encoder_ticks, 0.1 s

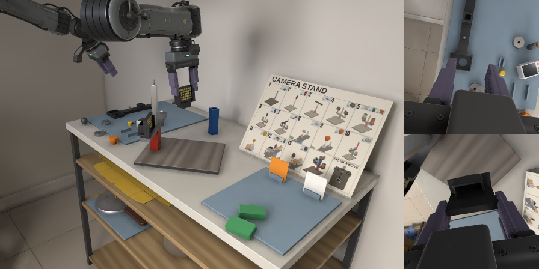R joints -15 9 -13 110 -53 -91 -19, 295 -166 242, 6 -9 -99, 100 -5 6, 67. L joints -39 -3 14 113 -16 -41 3, 289 301 217, 53 0 -85, 0 -100 0, 44. Torso joints 761. Base. Camera -366 -912 511, 65 65 -39, 72 -70 4
1873,2152,1895,3295,1446,1009,1835,67,1603,2010,2207,3337,1862,1577,2087,44,761,0,0,2048

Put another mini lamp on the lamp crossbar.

1910,2085,1844,3279,1410,948,1760,58,1603,2010,2207,3337,1860,1577,2088,44,761,0,0,2048
